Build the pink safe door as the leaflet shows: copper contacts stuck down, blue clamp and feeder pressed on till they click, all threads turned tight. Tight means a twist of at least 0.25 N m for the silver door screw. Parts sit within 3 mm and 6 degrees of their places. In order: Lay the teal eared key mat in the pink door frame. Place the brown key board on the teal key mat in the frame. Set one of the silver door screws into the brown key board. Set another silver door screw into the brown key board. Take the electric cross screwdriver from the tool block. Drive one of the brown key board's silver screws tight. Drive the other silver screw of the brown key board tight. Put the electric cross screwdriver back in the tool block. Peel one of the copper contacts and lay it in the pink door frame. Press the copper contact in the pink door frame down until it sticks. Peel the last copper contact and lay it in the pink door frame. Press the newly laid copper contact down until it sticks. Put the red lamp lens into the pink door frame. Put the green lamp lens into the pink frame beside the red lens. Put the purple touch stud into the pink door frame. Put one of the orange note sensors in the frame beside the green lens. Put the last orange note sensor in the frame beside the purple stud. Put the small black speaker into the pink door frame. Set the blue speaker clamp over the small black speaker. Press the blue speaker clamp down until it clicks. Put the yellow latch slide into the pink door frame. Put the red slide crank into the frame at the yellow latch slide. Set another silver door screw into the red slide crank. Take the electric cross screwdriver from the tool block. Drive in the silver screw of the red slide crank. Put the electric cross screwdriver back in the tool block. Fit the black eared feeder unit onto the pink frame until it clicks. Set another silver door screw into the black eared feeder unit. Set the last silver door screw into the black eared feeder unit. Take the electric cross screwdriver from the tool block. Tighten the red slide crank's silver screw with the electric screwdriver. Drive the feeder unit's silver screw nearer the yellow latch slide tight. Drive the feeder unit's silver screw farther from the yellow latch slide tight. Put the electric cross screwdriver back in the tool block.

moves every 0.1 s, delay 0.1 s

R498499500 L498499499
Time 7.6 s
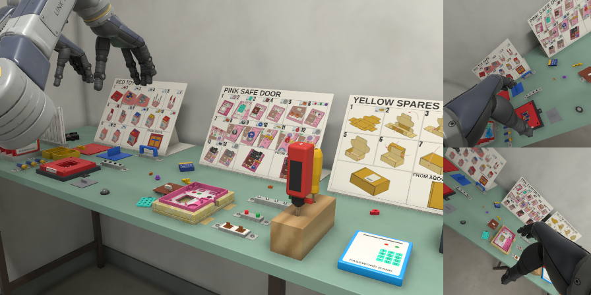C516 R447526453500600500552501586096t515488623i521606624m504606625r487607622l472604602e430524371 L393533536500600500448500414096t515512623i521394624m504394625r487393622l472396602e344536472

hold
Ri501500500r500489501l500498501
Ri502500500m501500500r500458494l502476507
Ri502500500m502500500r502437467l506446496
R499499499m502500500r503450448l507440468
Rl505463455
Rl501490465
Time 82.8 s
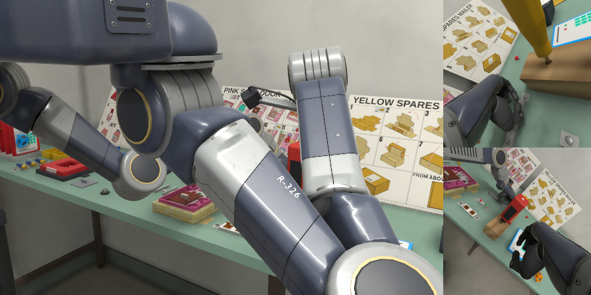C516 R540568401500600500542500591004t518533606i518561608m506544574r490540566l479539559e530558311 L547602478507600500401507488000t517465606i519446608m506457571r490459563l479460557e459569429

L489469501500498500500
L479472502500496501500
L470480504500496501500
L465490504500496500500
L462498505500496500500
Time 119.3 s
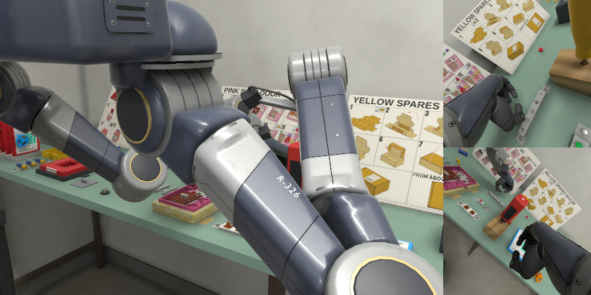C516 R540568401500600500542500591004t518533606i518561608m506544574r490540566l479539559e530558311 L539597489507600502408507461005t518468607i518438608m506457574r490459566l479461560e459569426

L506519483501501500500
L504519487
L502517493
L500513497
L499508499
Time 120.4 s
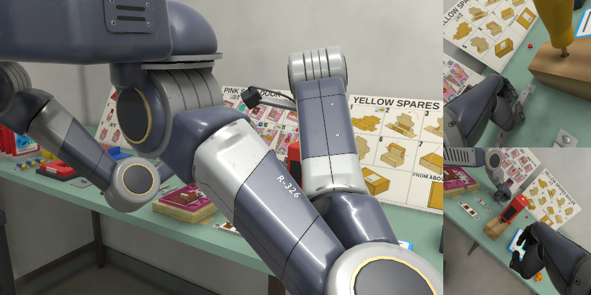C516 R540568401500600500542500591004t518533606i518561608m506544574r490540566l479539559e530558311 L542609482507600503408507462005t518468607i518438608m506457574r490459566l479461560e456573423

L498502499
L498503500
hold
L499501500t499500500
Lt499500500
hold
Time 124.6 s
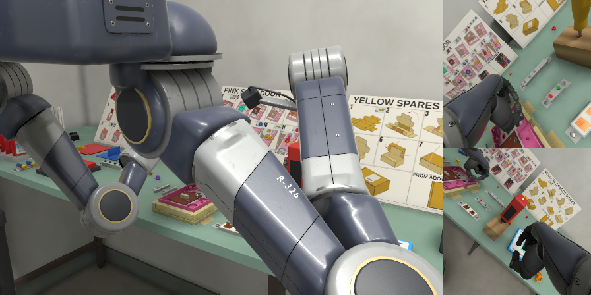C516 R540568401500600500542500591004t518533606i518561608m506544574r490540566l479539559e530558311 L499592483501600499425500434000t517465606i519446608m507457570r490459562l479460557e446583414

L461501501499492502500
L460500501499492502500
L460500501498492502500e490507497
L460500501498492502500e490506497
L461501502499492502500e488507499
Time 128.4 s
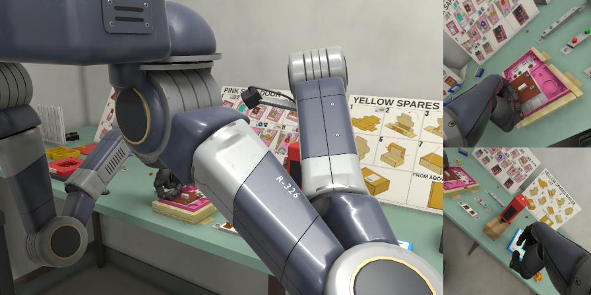C516 R540568401500600500542500591004t518533606i518561608m506544574r490540566l479539559e530558311 L467606486497600495443495418000t517465606i519446608m507457570r490459562l479460557e422595411

L499498500
L498497500
hold
L499498499
L499498499
hold
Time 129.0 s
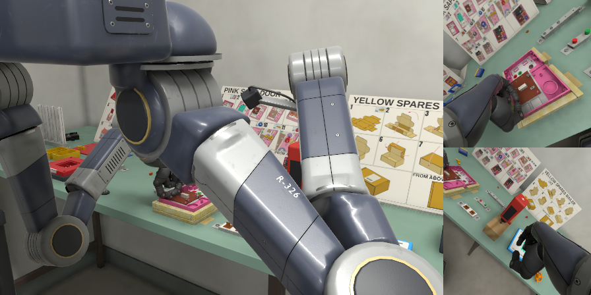C516 R540568401500600500542500591004t518533606i518561608m506544574r490540566l479539559e530558311 L467605485497600495443494418000t517465606i519446608m507457570r490459562l479460557e423595411

hold
hold
L499501500
L499502500
L499502500
L499501500
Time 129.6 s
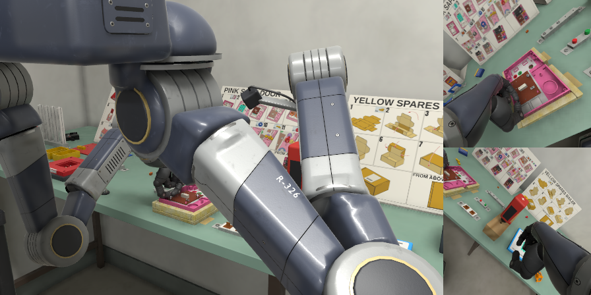C516 R540568401500600500542500591004t518533606i518561608m506544574r490540566l479539559e530558311 L467605486497600495443494418000t517465606i519446608m507457570r490459562l479460557e422595411

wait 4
L499501500
hold
hold
Li500501500
Lt500499500
Lt500501500i500499500
Lt500503500i500498500
Lt500504500i499496500
Lt500504500i499495500
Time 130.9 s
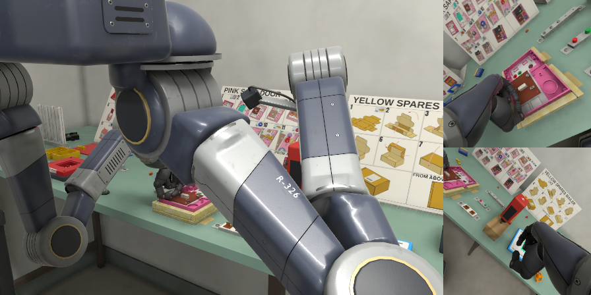C516 R540568401500600500542500591004t518533606i518561608m506544574r490540566l479539559e530558311 L467606486497600495443494418003t517468606i518443608m507457570r490459562l479460557e422596411

L499500499t500503500
hold
Lt500502501
hold
Lt500502501
Lt500502501
hold
Lt501502501
L498499500
L498497500t501503501
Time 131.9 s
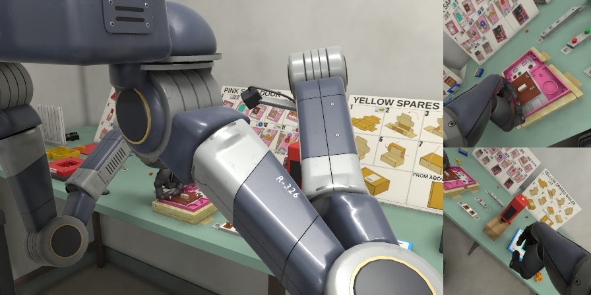C516 R540568401500600500542500591004t518533606i518561608m506544574r490540566l479539559e530558311 L467606486497600495443494418007t517471606i518441608m507457570r490459562l479460557e422595411

L499493500t500502501
L499489500t500498500i500498500m500500502r500500501l500500501
L498483500t500495499r500500502l500500502
L499479499t500496499m500500502
L499483500m500500502r500500502
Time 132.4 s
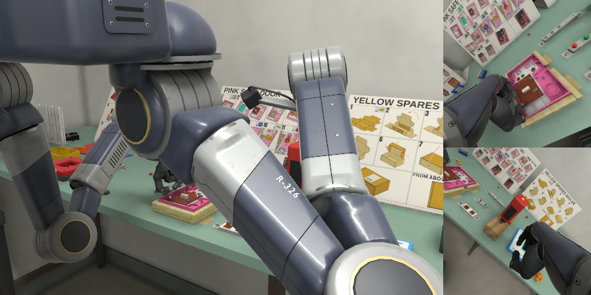C516 R540568401500600500542500591004t518533606i518561608m506544574r490540566l479539559e530558311 L467599486497600495443495418006t518469606i518439608m507457572r490460564l479460558e429593412

L499490500m500500502l500501501
hold
hold
hold
L499499499t500501502i499498502m500500501
Lt500507509i499490511m499501511r499500504l500500501
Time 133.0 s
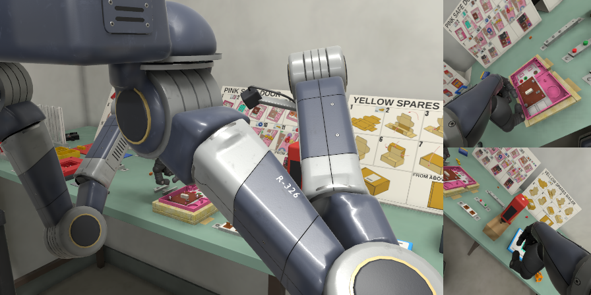C516 R540568401500600500542500591004t518533606i518561608m506544574r490540566l479539559e530558311 L467596486497600495443494418005t518468606i518438609m507457574r491460565l479461559e431592413

Lt500523517i498475517m498488533r499498527l501502514
Lt498536515i502464513m497458547r497474551l499490538
Lt500534507i502470504m498445538r497445550l494458546
Lt498521500i504484498m500456516r497438526l492436526
Lt498509498i503494498m501476501r501466505l495450505
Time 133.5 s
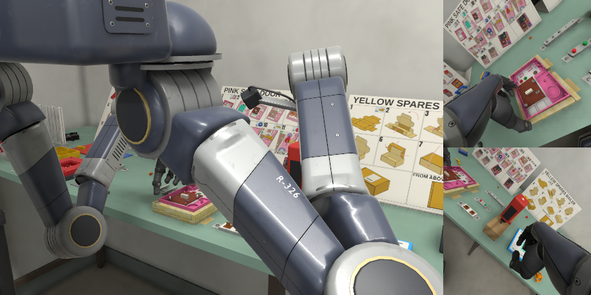C516 R540568401500600500542500591004t518533606i518561608m506544574r490540566l479539559e530558311 L467596485497600495443494418095t516510624i519397625m504403626r487403624l472411608e431592413

Lm500488499r501483497l499475494
Lm500493500l500492496
Lt500501500r500494499l500496498
hold
hold
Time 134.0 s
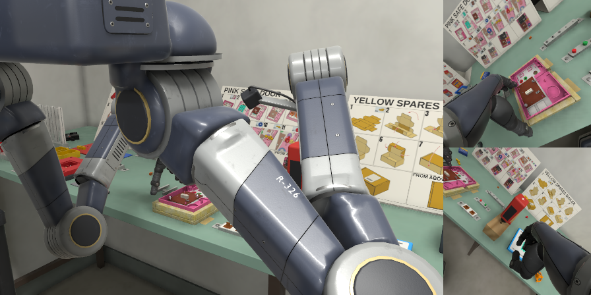C516 R540568401500600500542500591004t518533606i518561608m506544574r490540566l479539559e530558311 L467596485497600495443494418096t515513623i521398625m504394626r488393621l472397603e431592413

hold
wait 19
L494489494t500487502i500506500m500508500r500509500l500506503e506497497
L489476487t500483502i500509500m500512500r500512500l500509505
L485464480i500510500m500511500r500512500
L483458476t500497500i500502500m500505500r500505500l501506503e526485501
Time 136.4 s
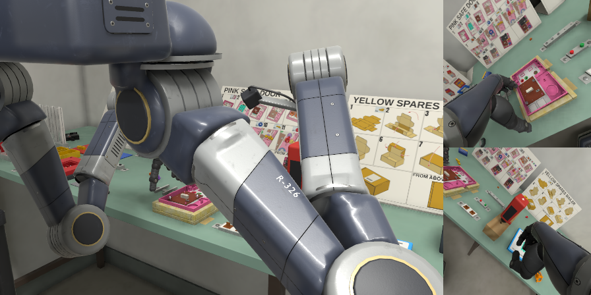C516 R540568401500600500542500591004t518533606i518561608m506544574r490540566l479539559e530558311 L463587480497600496443495418076t515497625i521407626m504405626r488405622l472404607e435590412

L483455474500501500500t500499500i500503500m500505500r500505500l501502501e538474495
L486455473500503500500i500499500m500500499r500504500l500503501e545462490
L495458471500508500500t500497500i500500499m500499500e547450477
L505463469499513500500t500499500i500501500m500502500e541444468
L515473469499517500500i501500500m500502500e525453465
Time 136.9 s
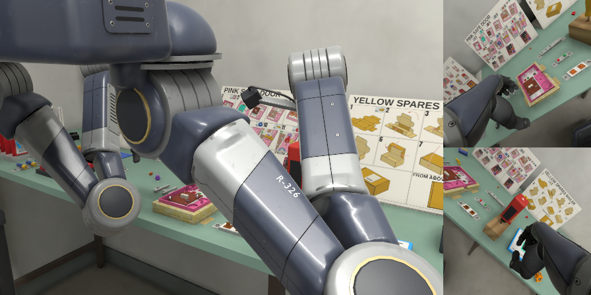C516 R540568401500600500542500591004t518533606i518561608m506544574r490540566l479539559e530558311 L459566467498600497436496423073t515495625i521408625m504407625r488410622l472408608e457568403

L522482473500518500500i500501500m500503500e510464466
L526488478500519500500t500501500m499500500e504470467
L528491479500519500500t500499500i500501500m499500500e500471469
L529493479500519499500t500500499i500501500m500501500e498471470
L529493479500519499500t500499500e496469471
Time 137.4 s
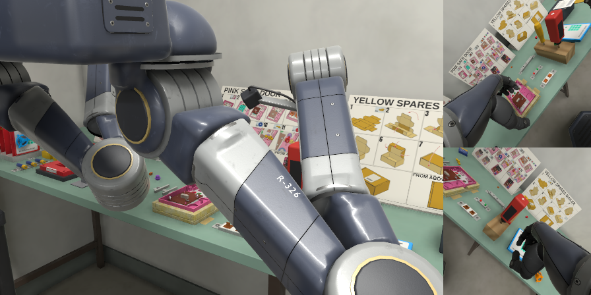C516 R540568401500600500542500591004t518533606i518561608m506544574r490540566l479539559e530558312 L474558452497600497412496453070t515495625i521410625m504409625r488410622l472408608e459551385

L528492480500519499500i500502500m501502500e496468474
L528492480500519499500t500501500i500501500m500501500l501501501e496469480
L528493479500518499500e496478486
L528493479500518498500l500501500e497486492
L528493480500519498500l500499500
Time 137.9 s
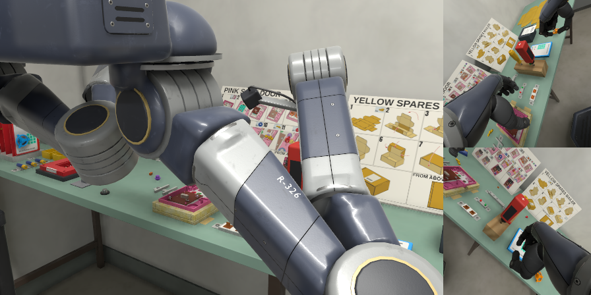C516 R540568401500600500542500591004t518533606i518561608m506544574r490540566l479539559e530558312 L489554442497600498402497483070t515496625i521411625m504411625r488410622l473410609e457537376

L528492480500519499500
L527493479500518499500
L527492479500518498500
L528492480500519498500e504490503
L528493480500519499500e505487505
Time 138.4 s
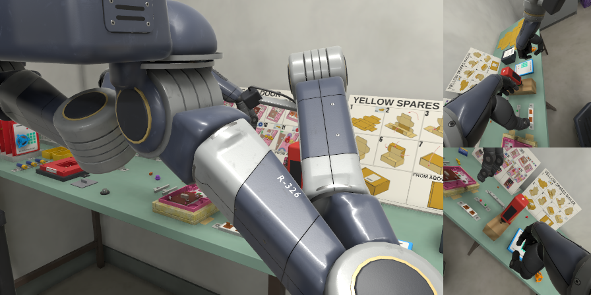C516 R540568401500600500542500591004t518533606i518561608m506544574r490540566l479539559e530558312 L505550431498600500402498519070t515496624i521411625m504411625r488410622l473409608e459533377

L528493480500519499500e505488505
L529492481500518499500e507490509
L532492489500517499500e511488516
L536493501500516498500e516484525
L536496520499511498500
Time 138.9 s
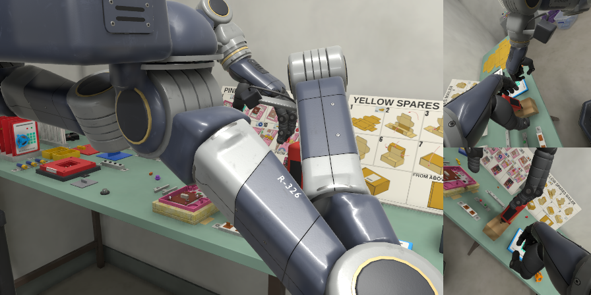C516 R540568401500600500542500591004t518533606i518561608m506544574r490540566l479539559e530558312 L525546423499600500416499554070t515496624i521411625m504411625r488410622l473409608e464525385

L531498535500505499500
L521499532500501499500
L511499520
L503499508
hold
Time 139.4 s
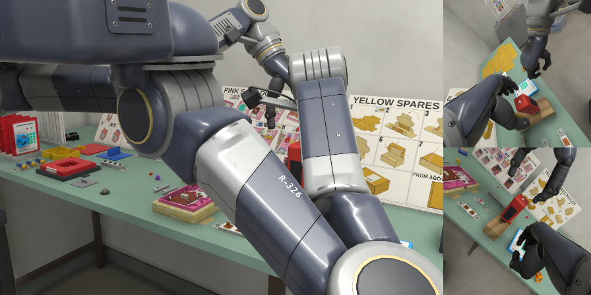C516 R540568401500600500542500591004t518533606i518561608m506544574r490540566l479539559e530558311 L536546435500600500418500558070t515496624i521411625m504411625r488410622l473409608e470522400

hold
L499500500
hold
hold
hold
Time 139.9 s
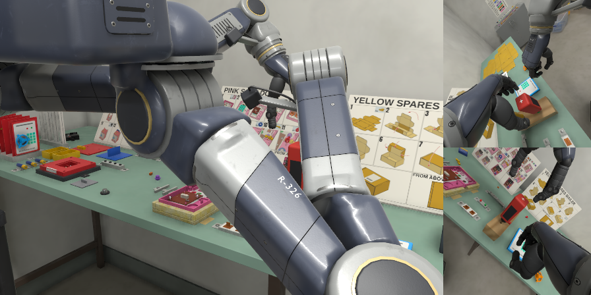C516 R540568401500600500542500591004t518533606i518561608m506544574r490540566l479539559e530558312 L536546435500600500418500557070t515496624i521411625m504411625r488410622l473409608e470522400

hold
hold
L498499500
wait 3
L504506496500499500500t500499500r500504500l500504501
L509514492t500497500i500501500m500501500
L508520493500499500500i500503500m500503500
L503521497t500497500i500502500m500501500e499508496
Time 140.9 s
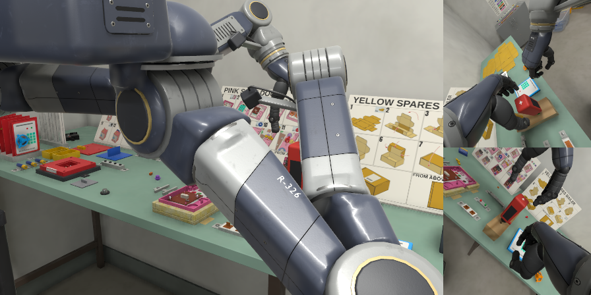C516 R540568401500600500542500591004t518533606i518561608m506544574r490540566l479539559e530558311 L538550433500600500418500557068t515494624i521411625m504411625r488413622l473412609e470525399

L500520499t500497500i500502500m500501500
L498519500t500498500m500501500
L498520500t500498500i500502500
L499520499t500498500i500501500
L499520499t499500500m500501500
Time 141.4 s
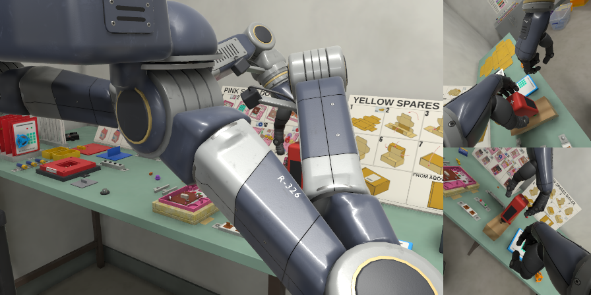C516 R540568401500600500542500591004t518533606i518561608m506544574r490540566l479539559e530558311 L539563433500600500417500556061t515491624i521415625m504414625r488414622l473413609e469531397

L498518500
L498513500t500501500
L499508500t500501500
hold
L498500500
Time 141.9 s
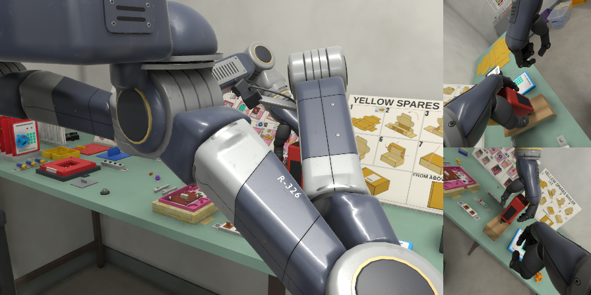C516 R540568401500600500542500591004t518533606i518561608m506544574r490540566l479539559e530558311 L539569433500600500417500556062t515491624i521415625m504414625r488414622l473413609e469535397

hold
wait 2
Lt500495500i500505500m500505500r500505500l500504500
hold
Li500505500m500505500r500505500l500504500
Lt500496500i500505500m500505500r500505500l500503500
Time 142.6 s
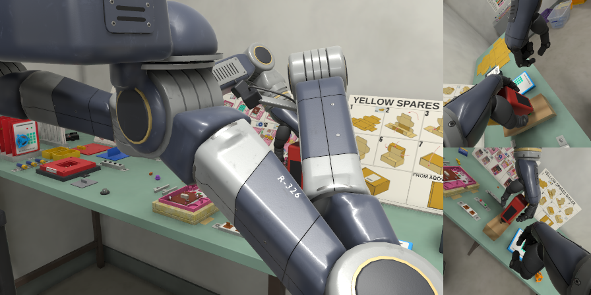C516 R540568401500600500542500591004t518533606i518561608m506544574r490540566l479539559e530558311 L539569433500600500417500556053t515487624i521419625m504419625r488419622l473417610e469535397

Lt500496500i500505500m500505500r500505500l500504500
Lt500496500i500505500m500505500r500505500
Lt500496500i500505500m500505500r500505500l500503500
Lt500496500i500505500m500505500r500505500l500503500
Lt500496500i500505500m500505500r500505500l500503500
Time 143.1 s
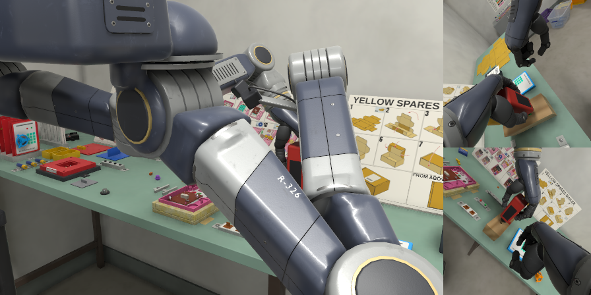C516 R540568401500600500542500591004t518533606i518561608m506544574r490540566l479539559e530558311 L539569433500600500417500556040t515482625i521427626m504427625r488426622l473422610e469535397

Lt500499500i500501500m500501500r500506500l500505500
Lt501483496i500508498m500504498r500502499l500507500
Lt503466489i500516495m500508497r500504499
Lt504455482i499523493m500511496r500506498
Lt503458483i499523493r500506499
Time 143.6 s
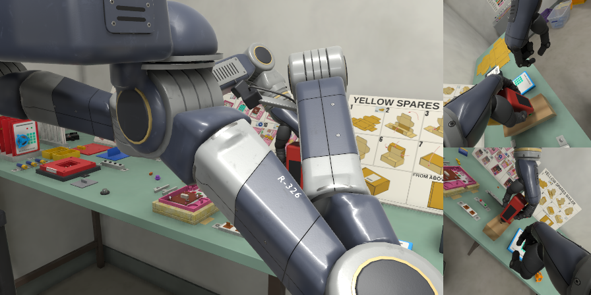C516 R540568401500600500542500591004t518533606i518561608m506544574r490540566l479539559e530558311 L539569433500600500417500556036t516479624i521428625m504428625r487428622l473430610e469535397

Lt503458483i500526492m501514496l500502500
Li500526492
Lr501507498
hold
hold
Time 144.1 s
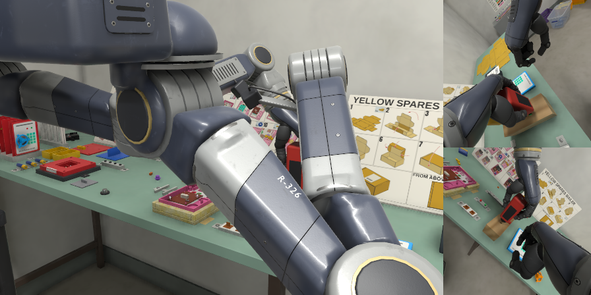C516 R540568401500600500542500591004t518533606i518561608m506544574r490540566l479539559e530558311 L539569433500600500417500556035t517479624i520428625m504429625r487429621l472432610e469535397

L499492499
L499484499
L499476500t501457482r501506499e503485503
L498471500e503481503
L498469499
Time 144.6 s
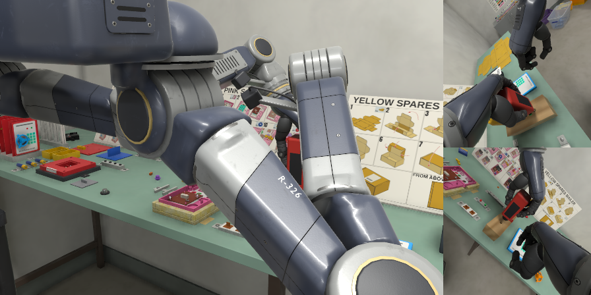C516 R540568401500600500542500591004t518533606i518561608m506544574r490540566l479539559e530558311 L539561433500600500417500556035t516479624i520428625m504428625r488429622l472432610e470530398

L498469499
L498467500
L497465501
L492465504499498499500
L484469509499495500500
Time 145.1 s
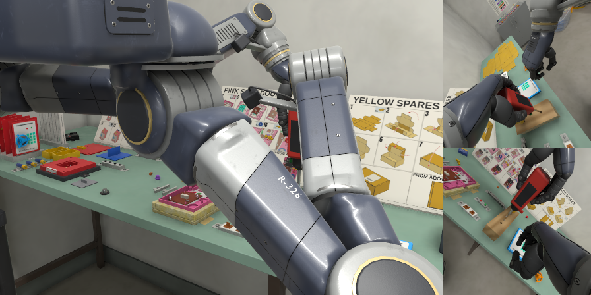C516 R540568401500600500542500591004t518533606i518561608m506544574r490540566l479539559e530558311 L538543434500600500417500555035t516479624i520428625m504428625r488429622l472432610e470521400

L470483518500490500500
L459498525500487500500
L454505527500486500500e497506490
L454506528501485500500e496494489
L453507527500485501500e497494492
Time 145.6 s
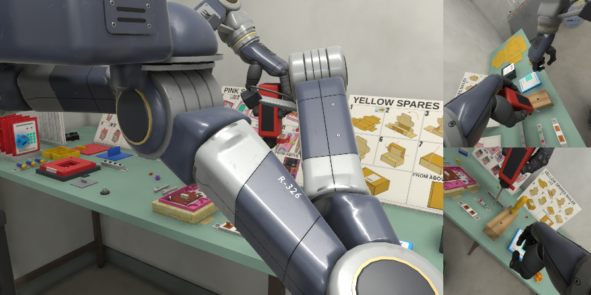C516 R540568401500600500542500591004t518533606i518561608m506544574r490540566l479539559e530558312 L520541445501600499407501537035t516479624i520428625m504428625r488429622l472432610e469521395

L453506528500485501500e500498500
L454507528500485501500e501499503
L454507529501485501500t500457482e502497507
L453506529501486501500e503495509
L453506528500486500500e505497516
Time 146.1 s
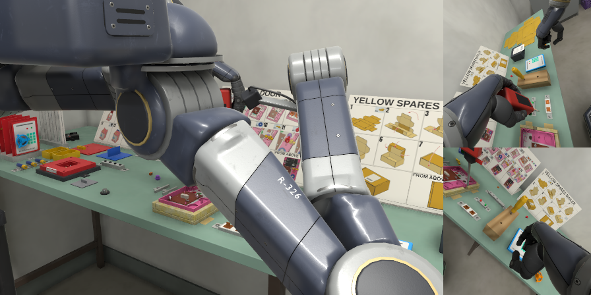C516 R540568401500600500542500591004t518533606i518561608m506544574r490540566l479539559e530558312 L493545462500600500400500506035t515479624i520429625m504428625r488428622l472432610e469519397

L454507528500485500500e506500519
L454507529500485501500e506496522
L454506529500485501500e505494527
L454505528500485501500e504494531
L454506528501485501500e502490532
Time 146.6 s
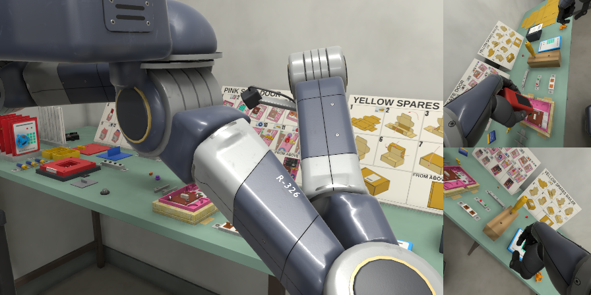C516 R540568401500600500542500591004t518533606i518561608m506544574r490540566l479539559e530558311 L471549477501600499402501481035t515479624i520429625m504428625r488428622l472432610e472517411

L454506528501486500500e502493536
L454506527500486500500e499489539
L454506528500485501500e496487539
L454506528500485501500e493485540
L456505526501486500500e491485538
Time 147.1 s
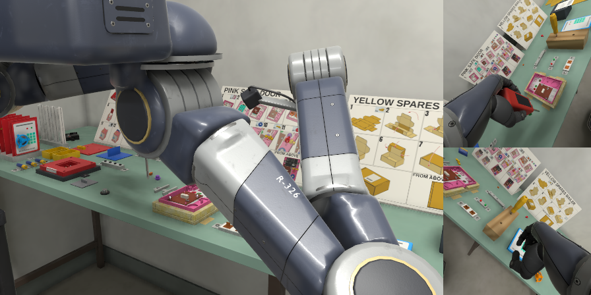C516 R540568401500600500542500591004t518533606i518561608m506544574r490540566l479539559e530558311 L447553492500600499411500454035t515479624i520429625m504428625r488428622l472432610e471510432

L467503519501490500500e492489528
L480502511500494501500e496497516
L491500504500497501500e498499506
hold
hold
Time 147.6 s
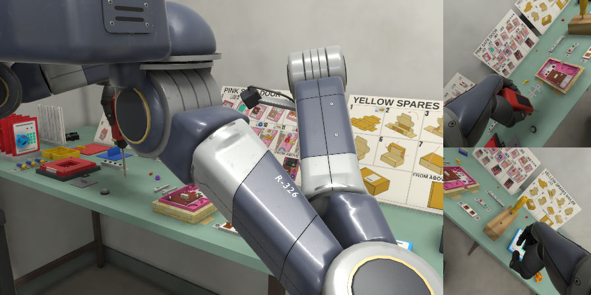C516 R540568401500600500542500591004t518533606i518561608m506544574r490540566l479539559e530558311 L435555500500600499418500442035t514479624i520429625m504428625r488428622l472432610e469507441

Lt503457482r500508498
L499498500
R499496500e500497500 L499495500e500497500
R499491499e500491500 L499490500e500492500
R499485499e500485500 L499485499e500486500
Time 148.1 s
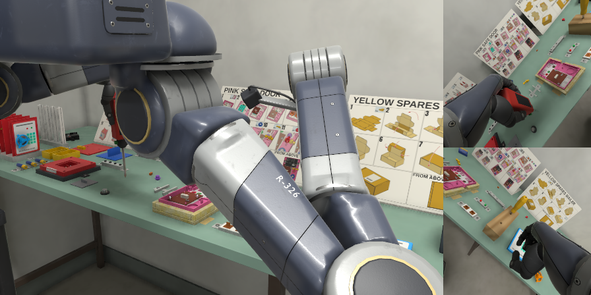C516 R540567402500600500542500591004t518533606i518561608m506544574r490540566l479539559e530556311 L435554500500600499418500442035t515479624i520429625m504428625r487428622l472432610e469506441

R498480499e501481501 L498480499e500481500
R498475500e504477502 L498475499e500478500
R499474500e504476502 L498473500e500478500
R499475499e503476501 L499474500e500478500
R499479499e500480500 L499479500e500479500
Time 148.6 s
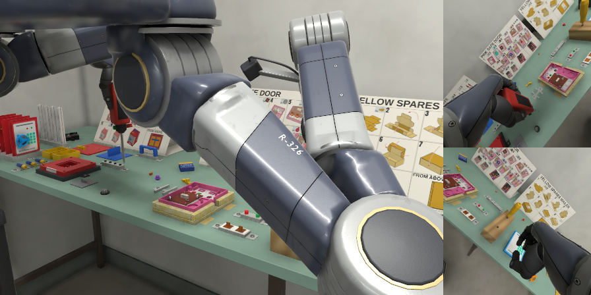C516 R540555401500600500542500591004t518533606i518561608m506544574r490540566l479539559e531544312 L435542500500600500418500442035t515479624i520429625m504428625r487428622l472432610e469494441

R498479500e501479501 L499478499e500479500
R498478500e501478501 L498477499e500479500
R499478499e501478500 L498477500e500479500
R499480499e500481500 L499480500e500480500
R499480500e500481501 L499480500e500480500
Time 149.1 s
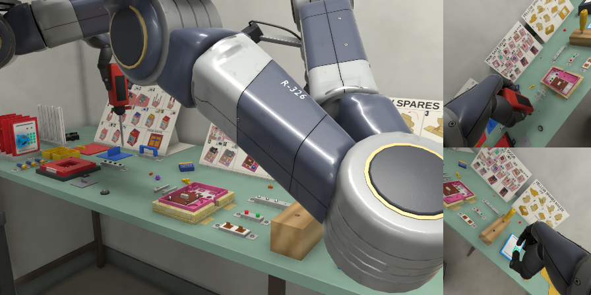C516 R540542401500600500542500591004t518533606i518561608m506544574r490540566l479539559e531533312 L435529500500600499418500442035t515479624i520429625m504428625r487428622l472432610e469483441

R498480500e500480501 L499479499e500479500
R498478499e501479500 L498478499e500479500
R498479499e501480500 L498479499e500480500
R499480499e500481501 L498480500e500481500
R499480500e500480501 L498479500e500480500
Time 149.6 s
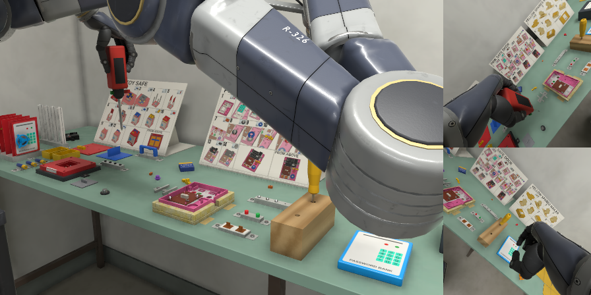C516 R540532401500600500542500591004t518533606i518561608m506544574r490540566l479539559e531522312 L435519500500600499418500442035t515479624i520429625m504428625r487428622l472432610e469472441

R499480500e500479500 L498479499e500480500
R498482499e498482500 L499482499e500481500
R498488499e496487500 L499487499e501485500
R498494499
hold
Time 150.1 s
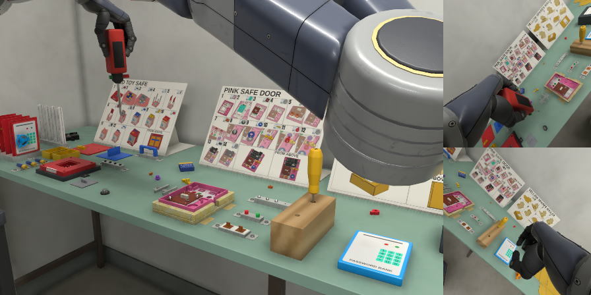C516 R540524401500600500542500591004t518533606i518561608m506544574r490540566l479539559e530514311 L435511500500600499418500442035t515479624i520429625m504428625r487428622l472432610e469463441

R499499500
L499497500
hold
hold
Le501509503
